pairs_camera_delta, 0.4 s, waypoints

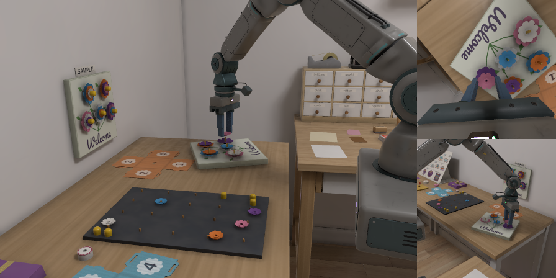R 56 -27 1182, 2 96 29, -59 25 -77, 39. Base. Camera 1175, -2 -96 -28

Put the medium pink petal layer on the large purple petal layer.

position x=+2 y=+2 z=+2 rotation rx=+0.3 ry=-0.2 rz=-0.1 grip=-1 | base forward=+0 left=+0 turn_left=+0.0
